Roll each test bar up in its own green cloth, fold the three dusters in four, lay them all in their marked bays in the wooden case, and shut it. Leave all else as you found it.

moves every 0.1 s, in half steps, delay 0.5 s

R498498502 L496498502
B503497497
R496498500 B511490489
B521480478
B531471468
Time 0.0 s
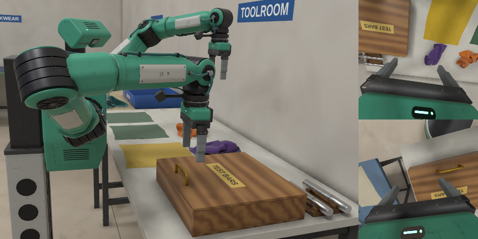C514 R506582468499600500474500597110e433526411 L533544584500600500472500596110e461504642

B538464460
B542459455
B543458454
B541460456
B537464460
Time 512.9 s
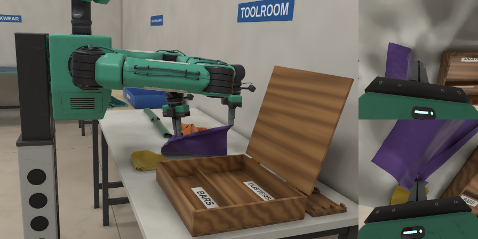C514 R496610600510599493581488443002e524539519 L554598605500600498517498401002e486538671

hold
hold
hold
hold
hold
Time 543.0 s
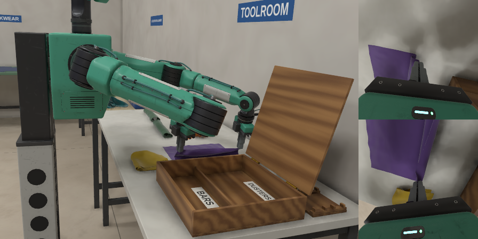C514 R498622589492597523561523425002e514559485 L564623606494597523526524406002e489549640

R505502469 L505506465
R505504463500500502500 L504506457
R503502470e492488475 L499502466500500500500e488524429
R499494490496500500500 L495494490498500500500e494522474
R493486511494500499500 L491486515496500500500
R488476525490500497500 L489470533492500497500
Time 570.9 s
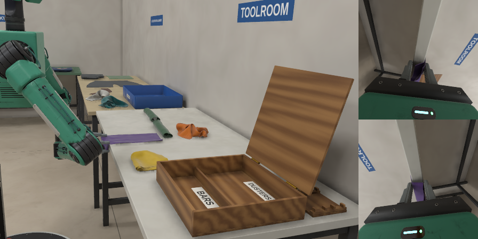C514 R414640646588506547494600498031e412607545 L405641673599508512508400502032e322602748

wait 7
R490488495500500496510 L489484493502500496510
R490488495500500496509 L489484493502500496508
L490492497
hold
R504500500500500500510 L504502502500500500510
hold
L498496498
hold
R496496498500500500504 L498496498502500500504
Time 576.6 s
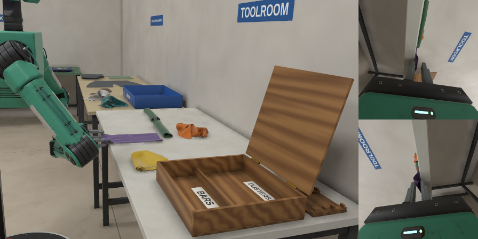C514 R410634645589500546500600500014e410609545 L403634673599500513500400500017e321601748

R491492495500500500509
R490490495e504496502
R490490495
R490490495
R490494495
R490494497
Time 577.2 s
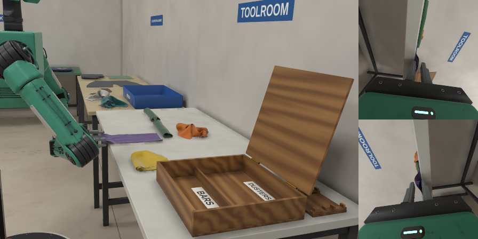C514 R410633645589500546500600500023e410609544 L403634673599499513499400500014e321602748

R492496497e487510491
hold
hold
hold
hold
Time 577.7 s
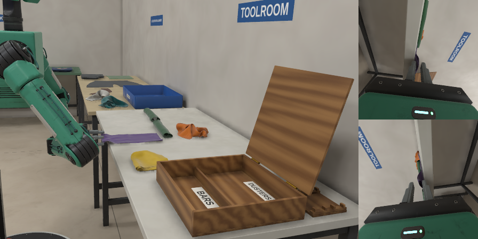C514 R407632644589500546500600500023e410609544 L403634673599499513499400500014e321601748

R498496498505500488500 L498496498503500492500
R498496498508500477500e488510501 L498494498507500483500
R498498498508500475500 L496494498506500479500
R498500498506500479497e482512498 L496494500506500481500
R502500500505500486500 L498496500505500488500
R506502499 L502496500
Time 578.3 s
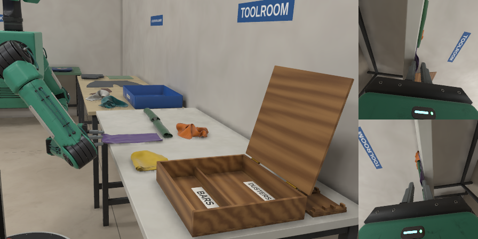C514 R407631644589500546500600500023e409610543 L403634673599499513499400500014e321602748

R512500501 L504496498500498498500
R516502503500500498500 L504496500500500498500
R514500503 L502498500
R510500501500500498497 L502498500
R506500499500500500500
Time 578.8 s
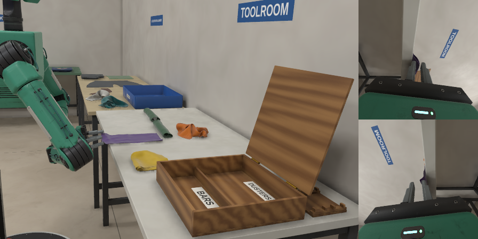C514 R407631644587481546518598506020e405613543 L402633673598484512485401495014e322603746

hold
hold
hold
hold
hold
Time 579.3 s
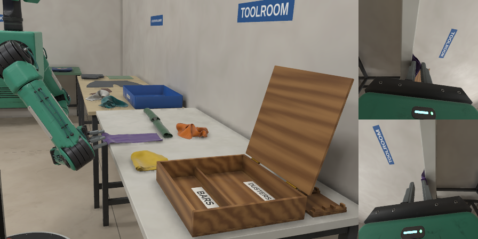C514 R411632645587479546520598506019e406612544 L403633673598483512484402495014e322603746

R492496497500500502504 L498498498500500500496
R486496495499500506506 L498500500500500500494
R484496495497500508500 L500502500500500502500
R482496496497500510507 L500504498500500502497
R482496496497500512500 L500504498498500502500
R483496493497500514506
R486498495497500512500 L500502500500500502500
R490498497497500510500
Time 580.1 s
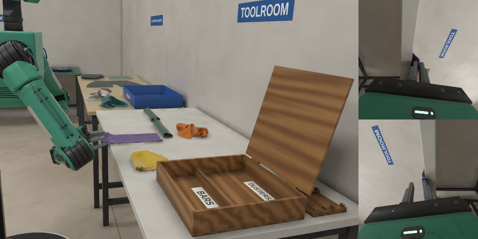C514 R410632645587482546517598506023e406612543 L403633673598483513484401495006e322603746

R494498497497500506500 L500500498500500502500
hold
hold
hold
R498504498500500500505
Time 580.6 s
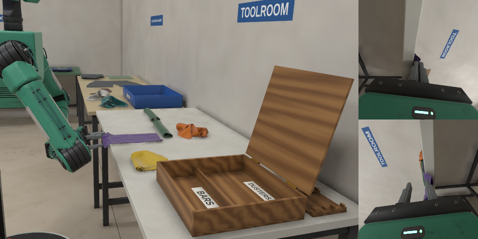C514 R406631644588493546506600503036e404613541 L404634673598485513486401496003e322603746

R496510498500500500510
R496516498
R494518499502500500505
R496516498
R498512498500500500500e502500504
R504508500
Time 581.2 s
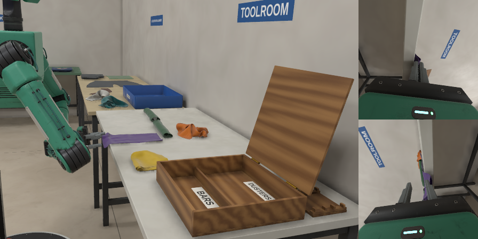C514 R405631643589497546503600501041e404613541 L404634673598486513486401496003e322603746

R512506503
R520504504500500498500
R527502506502500496500
R524500504502500496500
R518500502502500496492
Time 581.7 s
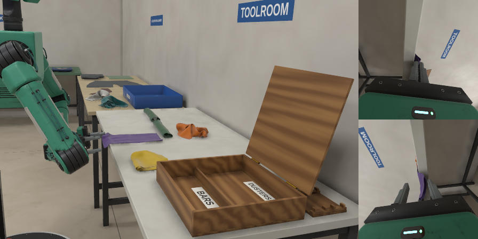C514 R404636643589496546503600501051e402614541 L404634673598486513486401496003e322603746

R510496501502500496500
R502494500501500494493
R498490498501500492500
R498490498501500494493
R498488498502500496500
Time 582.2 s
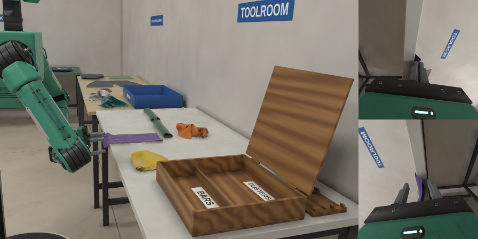C514 R410637645589494546506600502051e404613542 L404634673598486513486401496003e322603746

R498488498502500496493
R498490498e509496505
R498492498502500498500
R498494500
hold
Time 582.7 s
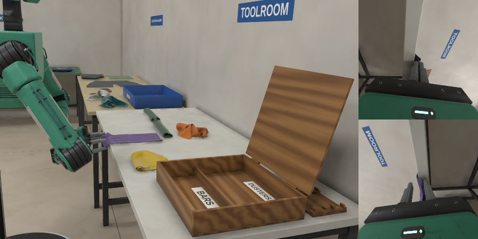C514 R411636645588489546511599503029e405613542 L404634673598486513486401496003e322603746

hold
hold
R500500498500500500494
R500500498500500500489
R500502498
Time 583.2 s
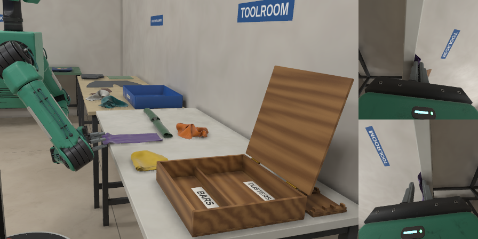C514 R411634645588486546513599504022e406612543 L404634673598486513486401496003e322604746

R500504498500500502497
hold
R500502498498500502495
R500504500
hold
hold
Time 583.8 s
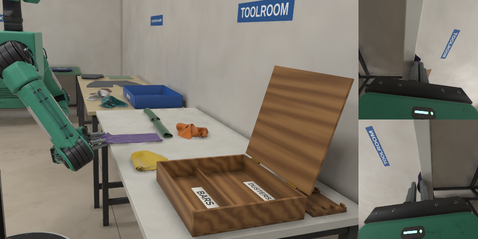C514 R411634645588486546513599504011e406612543 L404634673598486513486401496003e322604746

R498498498
hold
hold
R500492500497500510500 L500494500497498510500e505490508
R504484500494500521500 L504488502492498523500
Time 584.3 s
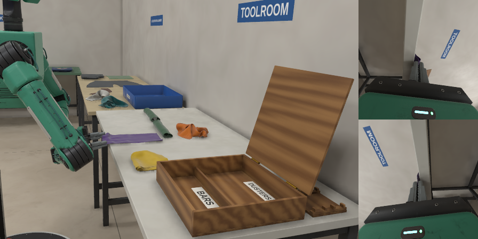C514 R411635645588488546512599503003e406612543 L404634673598486513486401496003e322604746

R508478501493500529500 L506482499491500531500
R508476501491500531500 L506480499489502535500
R510476503491500533500 L508480501489502535500
R512478503491500533500e520484496 L510480501491500533500
R516480505489500533500 L514478503491500531500
R520480504489500533500 L518476502489500533500
R520478504491500533500 L518478504489500533500e532470517
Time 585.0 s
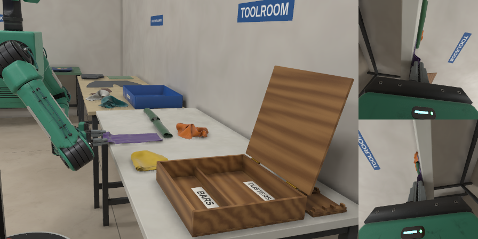C514 R413632646589505546495600499003e407611540 L405632673599504514504400501003e322601749

R518476504491500533500 L518478504491500533500
R520476504491502531500 L518478504491500531500
R520476504491502531500 L518476504491500531500
R521476506491500529500 L518476504491500529500
R521474506491500529500e529474513 L520476504491500529500
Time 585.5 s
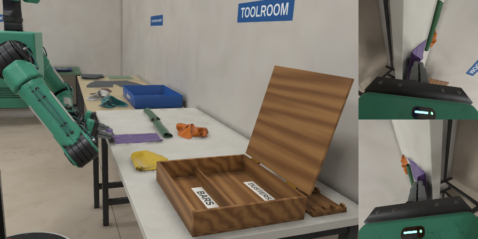C514 R417627647582536544466593489003e411607539 L409626675593535511534407511003e325595754

R522476504491500529500 L522476504491500529500
R522474504493500529500 L522474504491502529500
R522476504493500529500 L520476504491502529500
R522476504491500529500 L520476504491500529500
R523474506491500531500 L520474504491500531500
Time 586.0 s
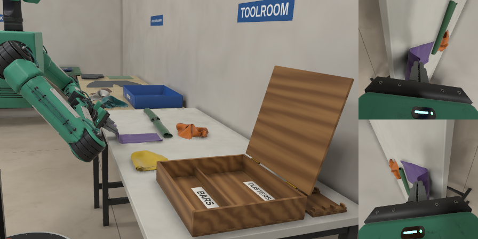C514 R423621649569561540441579482003e417602541 L415621676579561507559421518003e334587757

R521474506491500531500 L521474506491500531500
R520472504491500531500 L520472504491500533500
R520472504491500531500 L520472504491500533500
R520472504491500533500 L520472504491500533500
R520476504491500533500 L520476504491500531500e539474490
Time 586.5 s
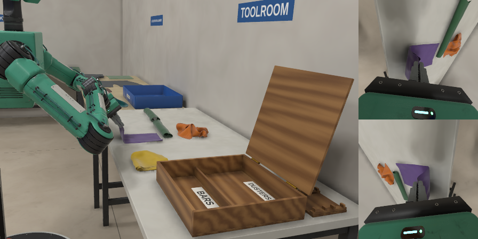C514 R429614650550580534422558476003e423596545 L421614678560580501577441524003e344578759

R522480504491500531500 L522482504491500531500e539478488
R523488506491500529500e522466522 L523488506491500531500
R525496506491500529500e526458516 L525496506491500529500
R527502506493500529500e518470518 L527504506490500527500
R527512506492500527500e508486525 L527510506490500527500
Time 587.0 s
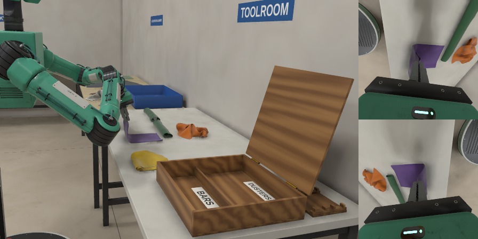C514 R436607652523594526409530472003e428591551 L428607680534594493591469528003e354571758

R527516508492500527500e507490530 L529514505492500527500
R529518507492500525500e510480527 L531518507492500525500
R533522507492500525500e514470527 L533524507492500525500
R539528509492502525500e509476535 L537530509494500525500
R543536508492502525500e502486546 L541536510494500525500
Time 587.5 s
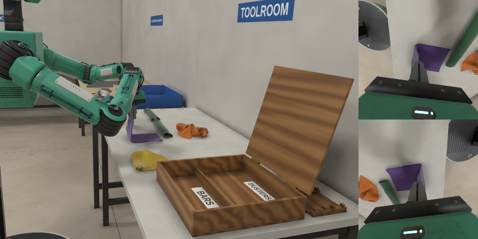C514 R443606654497598518405502470003e433583557 L435606682507598484595498530003e363567755

R539538509494500523500 L541536510494500521500
R533534507495500516500 L533532509493500517500
R516518505497500508500 L516520505497500510500
hold
hold
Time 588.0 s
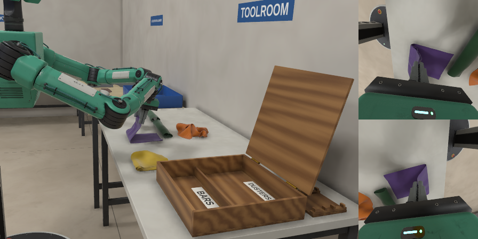C514 R452613657473596510407477471003e435578564 L444613684483596477593523529003e373568747

R498498496
hold
hold
hold
R488480497502500496500 L490480495502500496500
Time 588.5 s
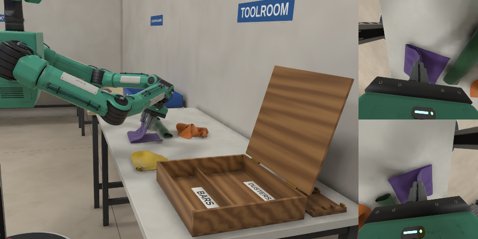C514 R458619659463593507410466472003e435576573 L450619686473593474590534528003e379570739

R477460494503500492500 L479462494503500492500
R471450491503500488500 L469450493505500488500
R467450489505500486500 L465448489505500486500
R461452487506500481500e509490463 L459450488504500482500
R455456486506500481500e516474456 L455456486506500479500
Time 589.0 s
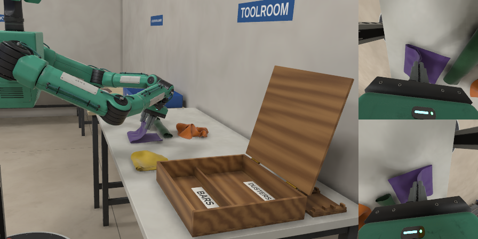C514 R458619659463593507410466472003e435576573 L450619686473593474590534528003e379570739

R457464488506500479500e515474461 L455466486506500479500
R467474491506500481500e506490473 L467476489506500481500
R492494497502500496500 L494492497502500496500
R518512504497500510500 L520510504497500510500
R541526510495500516500 L541526510493500517500
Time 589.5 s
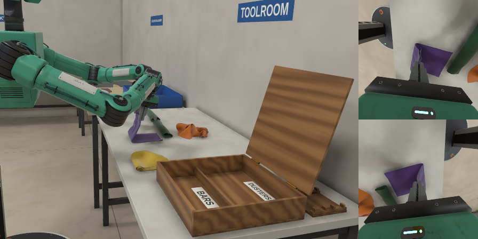C514 R449607656477597511406481471003e436575564 L441607684487597478594519529003e373567747

R551532511495500516500 L549534514493500517500
R547536512494500519500 L547536512496500518500
R541538510494500521500 L541538510494500521500
R537542509494500521500 L539540511494500521500
R535542509494500521500 L537542511494500521500
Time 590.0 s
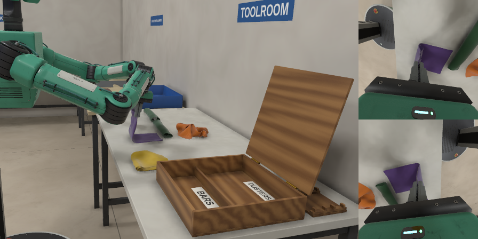C514 R447605656481597512405485471003e438572560 L439605683492598480594514529003e370566750

R535542509494500519500 L535542509496500518500
R531538507495500516500 L533540507495500516500
R525534506495500512500 L525532506497500512500
R518526504497500508500 L518524504499500508500
R508512501498500504500 L508514501498500504500
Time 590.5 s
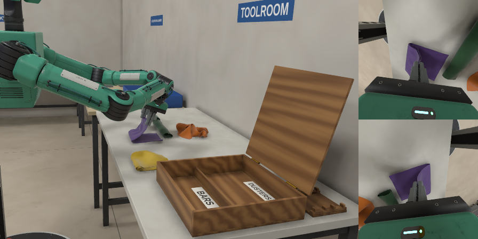C514 R460616659462592507410466472003e437572572 L452616687473593473590534528003e380568740

L502504498500500502500
R498498496 L498498498
hold
hold
hold
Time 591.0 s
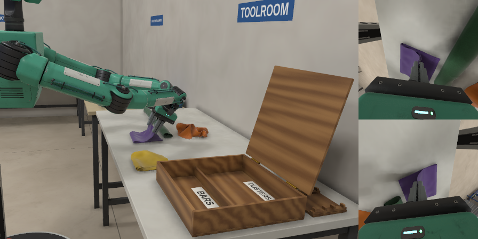C514 R467625662450587503416453474003e434569588 L459625689462587470585546526003e389569728

hold
R504508502500500502500 L506510501498500502500
R512520505498500504500 L514520503498500504500
R514522505498500504500 L514522505
R510518503 L512518505500500502500
R504512498498500500500e460452594 L508514503500500502500
R495504492e467462575
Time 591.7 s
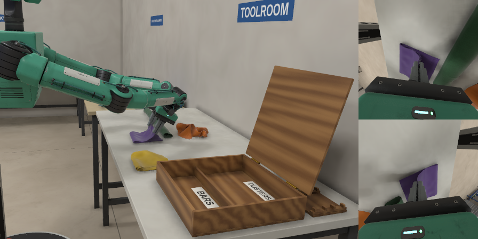C514 R467625662451587503416453474003e434568589 L459625689461587470584547526003e389569727

Re485482531 L498500500
hold
hold
hold
hold
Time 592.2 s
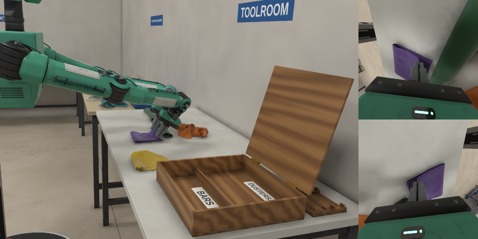C514 R472631663448585502417450474003e427560608 L463631691458585469583550526003e394569720

hold
R490494495
Re495498509
hold
hold
